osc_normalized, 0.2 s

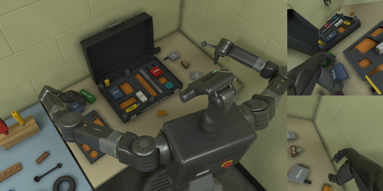R 502 -398 144, -1 -1 -100, 77 -64 0, 44, tips 15 17 124, 24 76 125, 7 76 125, -10 40 66, -21 39 59. L 535 425 35, 0 0 -100, -28 96 0, 69, tips 15 -5 125, 23 -90 126, 7 -87 126, -10 -40 66, -21 -39 60. Base. Camera -319 355 1268, 53 -20 -82, -35 -94 0

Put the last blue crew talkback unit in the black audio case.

[0.000, 0.000, 0.000, 0.000, 0.000, 0.000, 0.10, 0.000, 0.000, 0.000, 0.000, 0.000, 0.000, 0.000, 0.000, 0.000, 0.000, 0.000, 0.000, 0.000, 0.000, 0.000, 0.000, 0.000, 0.000, 0.000, 0.000, 0.000, -0.29, 0.000, -0.012, 0.000, 0.000, 0.000, 0.000, 0.000, 0.016, 0.000, 0.000, 0.000, 0.000, 0.000, 0.000, 0.000, 0.000, 0.000, 0.000]
